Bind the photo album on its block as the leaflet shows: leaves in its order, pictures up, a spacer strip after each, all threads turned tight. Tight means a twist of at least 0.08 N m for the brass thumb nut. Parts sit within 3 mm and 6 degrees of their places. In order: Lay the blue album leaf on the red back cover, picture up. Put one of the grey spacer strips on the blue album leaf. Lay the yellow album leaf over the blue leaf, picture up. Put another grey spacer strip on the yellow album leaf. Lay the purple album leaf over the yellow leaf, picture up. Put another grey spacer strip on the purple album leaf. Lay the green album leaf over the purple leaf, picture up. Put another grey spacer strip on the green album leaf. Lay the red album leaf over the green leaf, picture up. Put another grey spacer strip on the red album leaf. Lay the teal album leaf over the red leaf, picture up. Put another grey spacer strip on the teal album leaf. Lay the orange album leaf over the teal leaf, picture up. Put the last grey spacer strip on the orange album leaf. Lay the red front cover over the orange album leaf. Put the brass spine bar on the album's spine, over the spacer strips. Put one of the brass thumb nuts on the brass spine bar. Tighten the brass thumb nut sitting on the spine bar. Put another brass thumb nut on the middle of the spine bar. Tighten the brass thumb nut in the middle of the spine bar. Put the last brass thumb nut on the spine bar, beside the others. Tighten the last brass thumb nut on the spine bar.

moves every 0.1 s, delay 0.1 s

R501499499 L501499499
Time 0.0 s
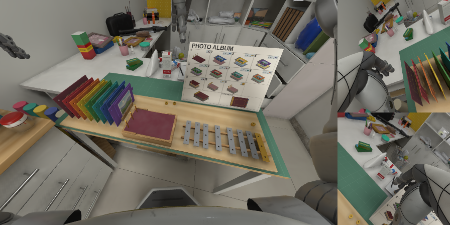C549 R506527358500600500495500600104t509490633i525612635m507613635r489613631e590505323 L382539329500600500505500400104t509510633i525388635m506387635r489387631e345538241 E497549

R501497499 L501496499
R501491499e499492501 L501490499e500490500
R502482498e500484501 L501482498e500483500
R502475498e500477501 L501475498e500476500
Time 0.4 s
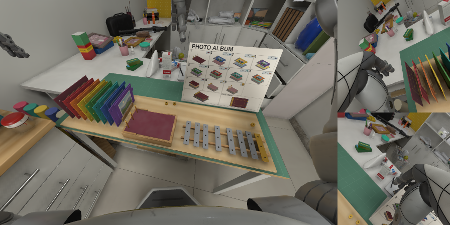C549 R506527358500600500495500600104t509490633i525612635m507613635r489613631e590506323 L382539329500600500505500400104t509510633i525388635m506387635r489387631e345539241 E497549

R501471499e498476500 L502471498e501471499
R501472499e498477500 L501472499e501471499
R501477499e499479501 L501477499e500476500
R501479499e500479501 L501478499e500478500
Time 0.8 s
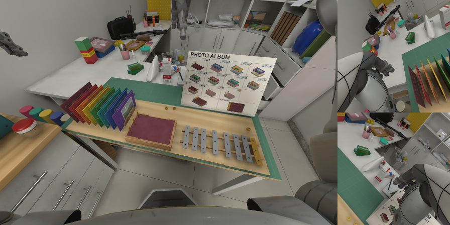C549 R507525358500600500495500600104t509490633i525612635m507613635r489613631e589505323 L382537329500600500505500400104t509510633i525388635m506387635r489387631e345537241 E497549

R501477499e499478501 L501477499e500476500
R502477499e500479501 L501477498e500477500
R502483499e501481502 L501482498e499483501
R501491499
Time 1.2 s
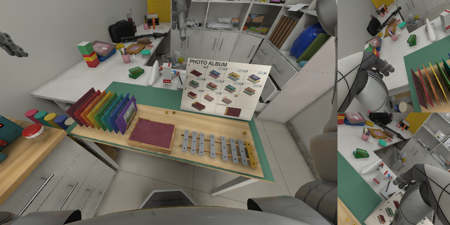C549 R507526358500600500495500600104t509490633i525612635m507613635r489613631e589505323 L382538329500600500505500400104t509510633i525388635m506387635r489387631e345538241 E497549

R501497499 L501497499
L501499499
hold
hold
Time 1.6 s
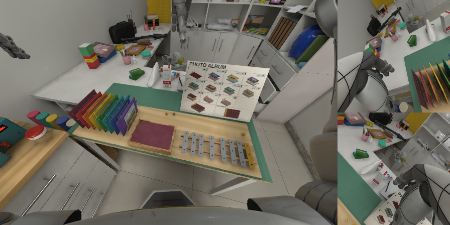C549 R507527358500600500495500600104t509490633i525612635m507613635r489613631e590505323 L382539329500600500505500400104t509510633i525388635m506387635r489387631e345539241 E497549

hold
Ri499500500m500496500
Ri497500500m499475496r499483501
Ri494500500m499446477r499454491
Ri493500499m500442458r500433460
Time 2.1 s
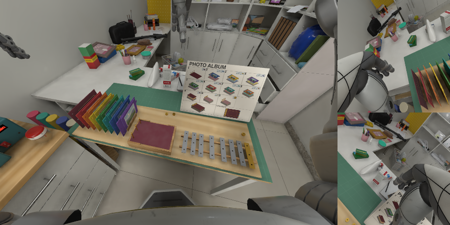C549 R507527358500600500495500600103t509490633i524612635m506606635r488610632e590505323 L382539329500600500505500400104t509510633i525388635m506387635r489387631e345538241 E497549

Rm501463453r501449443
Rm501486470r502477451
Rm501497488
Rm500499494r501500493
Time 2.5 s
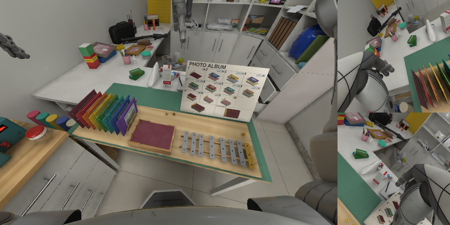C549 R507527358500600500495500600074t509490633i517612634m506548586r489543579e590504323 L382539329500600500505500400104t509510633i525388635m506387635r489387631e345538241 E497549

Rr500500498
Rt500504501i499492502
R502501497t501508501i499489502e502498498
R503502497t502510500i500486501e504497497
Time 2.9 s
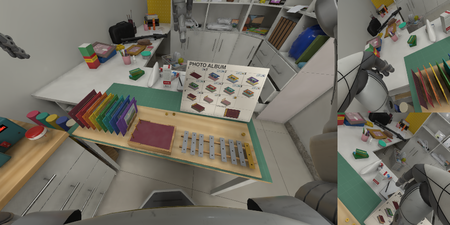C549 R507527358500600500495500600073t509491633i517611634m507547581r489543572e590504323 L382539329500600500505500400104t509510633i525388635m506387635r489387631e345538241 E497549

Rt502511500i500488499
Rt502509500i500490497
Rt502510497i500491493
R501499499t502510494i500491491
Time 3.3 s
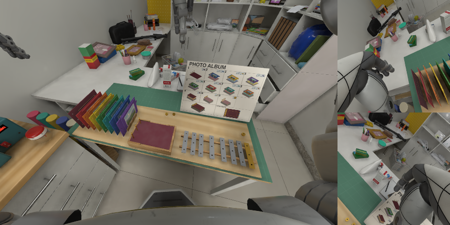C549 R507528357500600500495500600051t511503634i516594634m507547581r489543572e591504322 L382539329500600500505500400104t509510633i525388635m506387635r489387631e345538242 E497549

Rt502511490i500490491
R502499498t502510491i500490495
R502498497t502510494i501490498
R503498497t502509497
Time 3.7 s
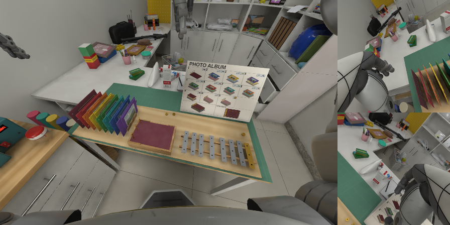C549 R507528357500600500495500600031t514517625i516581624m507547581r489543572e591503322 L382539329500600500505500400104t509510633i525388635m506387635r489387631e345538241 E497549

Ri501494500
Rt501504500i501495500
Rt500503500
hold
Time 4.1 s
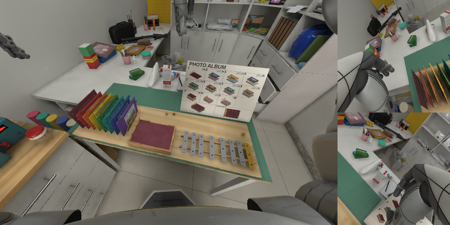C549 R508527357500600500495500600018t516525622i518573624m507547580r489543572e591503321 L382539329500600500505500400104t509510633i525388635m506387635r489387631e345538241 E497549

Rt501504500
Rt500501500i500498499
R499501497499499502500t500505499i500494498m500500498r500500498
R496504493496498504500t500501500i499499500m500499500r500500499
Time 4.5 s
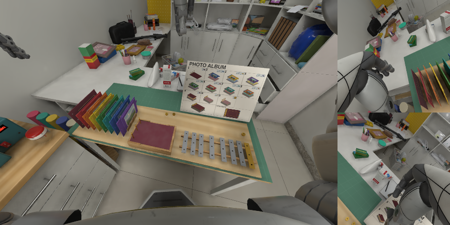C549 R508527357500600500495500600014t516529622i518571624m507547580r489543572e591503321 L382539329500600500505500400104t509510633i525388635m506387635r489387631e345538241 E497549

R494507490493497506500t500502500i500498500e503508503
R492508486491497509500i500503501m500500501r500500501e505509502
R489508481488496512500e507512503
R487508477485495515500e508516504
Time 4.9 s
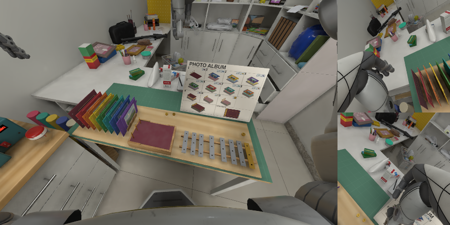C549 R504530353492599491491508599010t516531622i518568624m507546580r489543571e593506322 L382539329500600500505500400104t509510633i525388635m506387635r489387631e345538241 E497549

R485506473482495517500e510520505
R484502470478495520500e511523505
R484496467475496523500e513526504
R486488465472498525500e514527503
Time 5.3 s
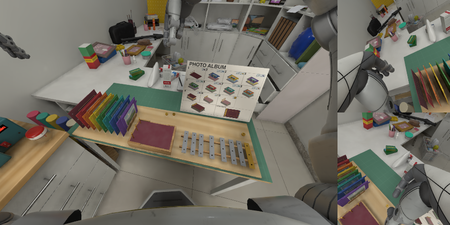C549 R497532342472590467480528594011t516531622i518570624m507547580r489543571e596513324 L382539329500600500505500400104t509510633i525388635m506387635r489387631e345539241 E497549

R488479465468499527500e515531503
R492469470465500529500e516533502
R497460477461502530500e518536500
R504451486458504530500e519537498
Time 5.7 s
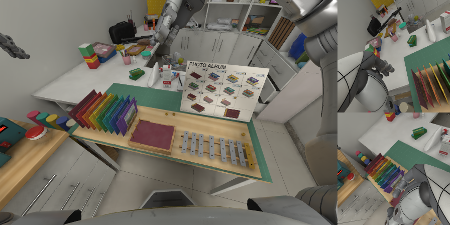C549 R490523327446553435463555575011t516531622i518570624m507547580r489543571e603524324 L382539329500600500505500400104t509510633i525388635m506387635r489387631e345539242 E497549

R512445498454505530500e520539496
R521441514451507530500e520540494
R530442530448508529500e520540492
R535449544446508528500e518539491
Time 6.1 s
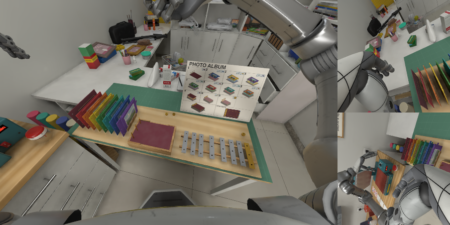C549 R493499325432483428441571539011t516531622i518570624m507547580r489543571e610537322 L382539329500600500505500400104t509510633i525388635m506387635r489387631e345539241 E497549

R535460556446508526500e515535492
R529475563447508524500e509532495
R517493566449508520500e504527497
R502513567449508514500e498523501
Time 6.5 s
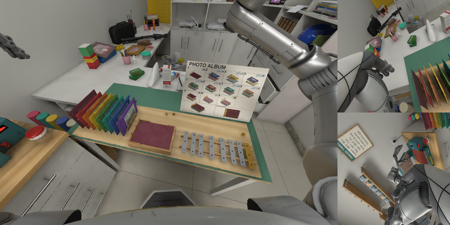C549 R506479348444422473419559497011t516531622i518570624m507547580r489543571e616549319 L382539329500600500505500400104t509510633i525388635m506387635r489387631e345539241 E497549

R490530565449507507500e496516502
R485544559447507500500e496511502
R485555550443506495500e499502502
R488563537441504491500
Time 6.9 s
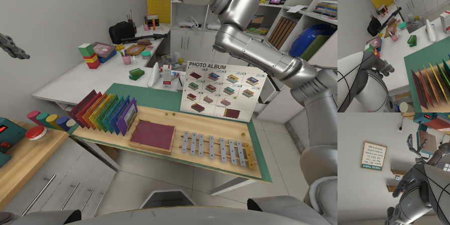C549 R504489378454420538412537470011t516531622i518570624m507547580r489543571e616555319 L382539329500600500505500400104t509510633i525388635m506387635r489387631e345539241 E497549

R490572519441502488500e503493498
R496575504441502486500e505491497 Le500498499
R502574487441502485500e507487495
R513565473441504486500e511481493
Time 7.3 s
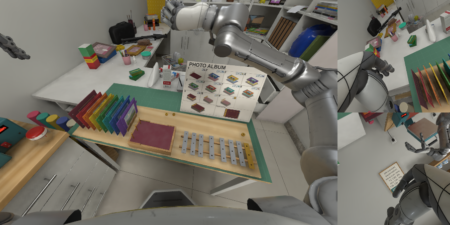C549 R499520390449480583414516451011t516531622i518570624m507547580r489543571e617555318 L382539329500600500505500400104t509510633i525388635m506387635r489387631e345539241 E497549

R523550463443506487500e512479489
R532537457446509488500e513479488
R535525453450511489500e512482488
R536517452454512489500e511482488
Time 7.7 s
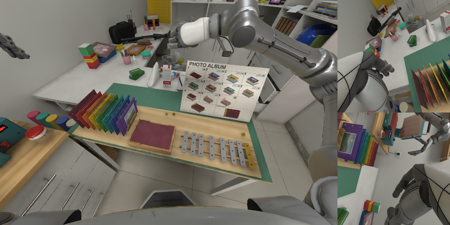C549 R508546377458554573411492455011t516531622i518570624m507547580r489543571e623547314 L382539329500600500505500400104t509510633i525388635m506387635r489387631e345538241 E497549

R534511452460512488500e510485489
R532506454465511488500e508486490
R529503457470510488500e507488491
R526501461474509489500e506491492
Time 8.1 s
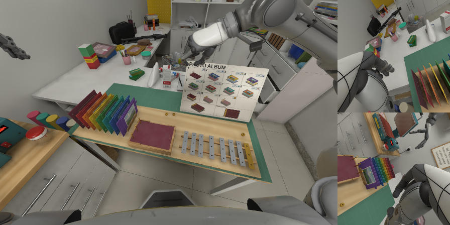C549 R522554356480591536403487478011t516531622i518570624m507547580r489543571e628542308 L382539329500600500505500400104t509510633i525388635m506387635r489387631e345539242 E497549

R522499466479507490500e504492494
R519498473484506492500e502494496
R514497480488505493500e502495497
R510498486492503495500e500496499
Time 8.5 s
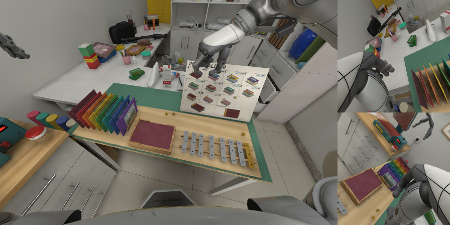C549 R532555341495600508400496492011t516531622i518570624m507547580r489543571e631538304 L382539329500600500505500400104t509510633i525388635m506387635r489387631e345538242 E497549

R505498492495501497500e499498501
Re499501502
R501499499500500500500
hold
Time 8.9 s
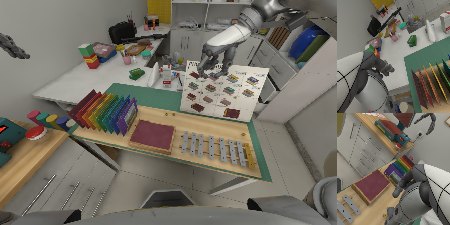C549 R535554337500600500400500495011t516531622i518570624m507547580r489543571e631536303 L382539329500600500505500400104t509510633i525388635m506387635r489387631e345538242 E497549

hold
hold
hold
R500500500
hold
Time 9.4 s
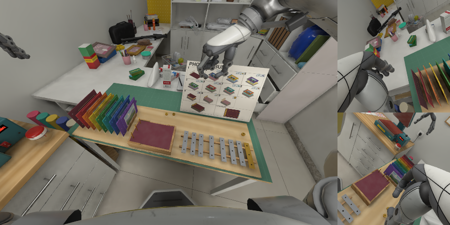C549 R535554337500600500400500495011t516531622i518570624m507547580r489543571e631536303 L382539329500600500505500400104t509510633i525388635m506387635r489387631e345538242 E497549

R500499499
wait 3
Li499500500m500503500
Li497500500m499521497r499514501
Li494500500m499551481r499542493
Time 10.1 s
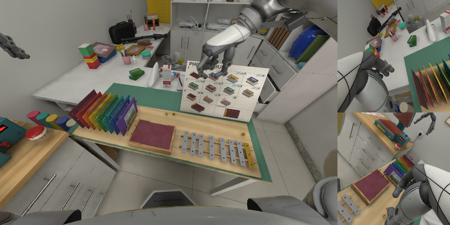C549 R535554337500600500400500495011t516531622i518570624m507547580r489543571e631536303 L382539329500600500505500400104t509510633i524387635m506389635r489387631e345538242 E497549

Li493500500m500559454r500565465
Lm501542451r501555446
Li497500500m501516465r502528452
hold
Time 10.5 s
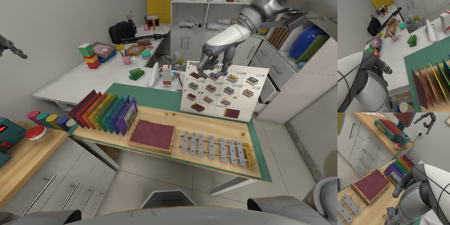C549 R535554337500600500400500495011t516531622i518570624m507547580r489543571e631536303 L382539329500600500505500400074t509510633i517389635m506452588r489456590e345538242 E497549

Lm500501495r501501492
Lt500497501i499503501r500499495
L502500499t501494501i500507501
L503501500t501491501i500510501
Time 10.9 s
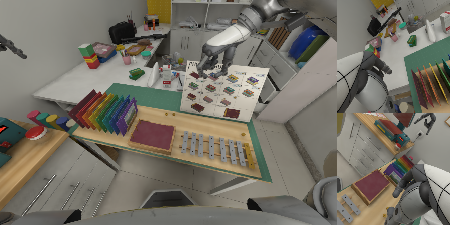C549 R535554337500600500400500495011t516531622i518570624m507547580r489543571e631536303 L382539329500600500505500400071t509509633i516389635m506453580r489457573e345538242 E497549

L503501500t502490500i500511500
L502500499t502491500i500510500
Lt502491500i500510500
L501499498t502491500i500510500
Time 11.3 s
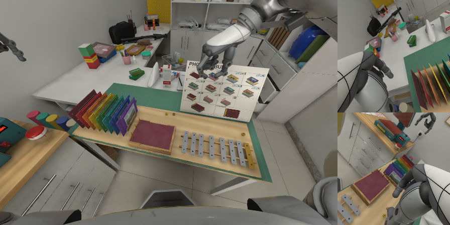C549 R535554337500600500400500495011t516531622i518570624m507547580r489543571e631536303 L383539330500600500505500400052t511497634i516403635m506453580r489457572e345538242 E497549

Lt502490500i500511500
Lt502490500i500511500
L501499498t502490500i500511500
L501498497t502491500i500511500
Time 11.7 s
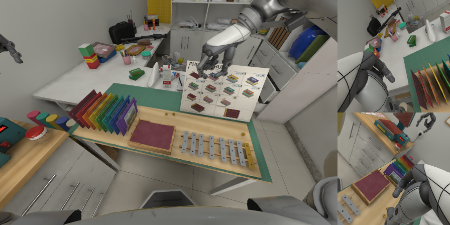C549 R535554337500600500400500495011t516531622i518570624m507547580r489543571e631536303 L383539330500600500505500400034t513485634i516417636m506453580r489457572e345538242 E497549

Lt501492500i500512500
Lt501493500i500512500
Lt501492500i500506500
Lt501490500i500506500
